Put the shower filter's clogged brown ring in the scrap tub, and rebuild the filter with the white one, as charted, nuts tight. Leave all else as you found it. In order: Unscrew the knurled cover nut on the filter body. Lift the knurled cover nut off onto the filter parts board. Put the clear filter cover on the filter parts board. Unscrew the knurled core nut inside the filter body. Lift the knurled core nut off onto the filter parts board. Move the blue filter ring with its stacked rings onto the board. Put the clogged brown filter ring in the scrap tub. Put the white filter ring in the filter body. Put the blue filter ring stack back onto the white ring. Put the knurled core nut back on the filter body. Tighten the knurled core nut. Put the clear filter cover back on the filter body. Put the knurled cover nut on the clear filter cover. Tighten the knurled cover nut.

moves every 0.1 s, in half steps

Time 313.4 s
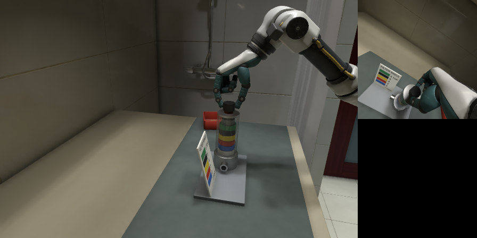C521 R533551409495599488407500536013t515527624i515567625m507544568r491540560l479541554e624546398

R503496497503610499500
R503496497503610497500t502511497m500500497r499501497l500500498
R504496495501614498500
R504496495501616498500
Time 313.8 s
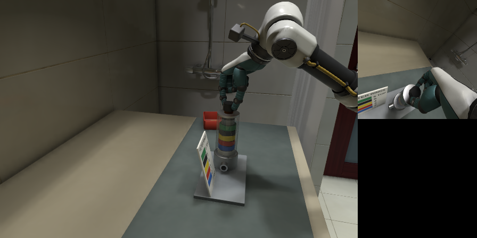C521 R533551409489599494462501593013t515527624i515567625m507544564r490541557l479541552e619543379

R503496497503612499500m500501498r500501499l500501499
R501496496503612499500
R503496497502590501500
R503494497502548501500t504511498r500501499l500500499
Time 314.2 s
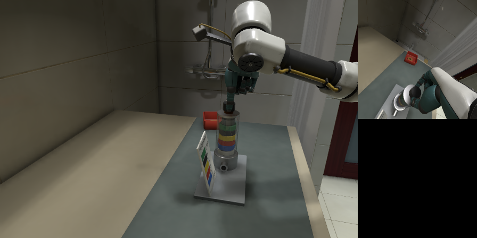C521 R533551409489599504531500595013t513527624i516566625m507545563r490541557l478542552e608529375

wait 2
Rt506512498r500501500
hold
Rt503507499i500495499
R503496499t500501500i500499500r500499500
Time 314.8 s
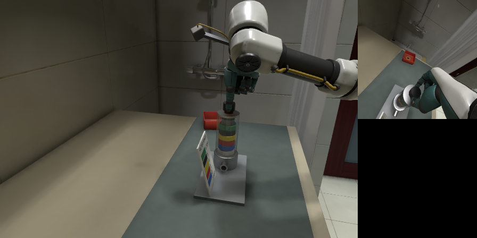C521 R533551409489599504532500595014t513527624i516566625m507545563r490543556l478541551e607527375

Rt500498500i500502500
Rt500496500i500504500
R503498499498480499500t501495500i500504500
R503498499498438499500
